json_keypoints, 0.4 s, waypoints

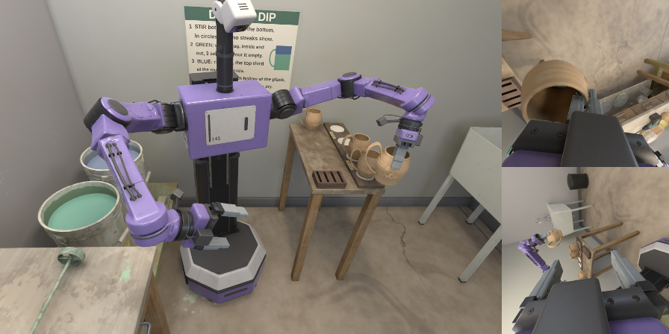R 595 -146 1092, -7 88 -47, 4 -46 -88, 94. L 515 459 1101, 24 -22 -94, 70 -63 33, 11. Base. Camera 1035 -296 1629, -74 32 -60, 36 93 5
{"right": {"points": [603.3, -251.8, 1148.0, 592.9, -119.6, 1142.4, 597.0, -172.4, 1041.8]}, "left": {"points": [486.1, 485.5, 1213.9, 525.8, 449.2, 1105.6, 504.3, 468.6, 1095.5]}, "base": [0.0, 0.0, 0.000]}

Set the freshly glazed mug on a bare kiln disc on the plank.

{"right": {"points": [602.5, -252.3, 1148.5, 592.0, -119.9, 1143.0, 596.3, -172.9, 1042.1]}, "left": {"points": [485.4, 484.9, 1215.6, 521.1, 452.3, 1105.4, 507.0, 465.0, 1098.9]}, "base": [-0.7, -0.2, 0.236]}
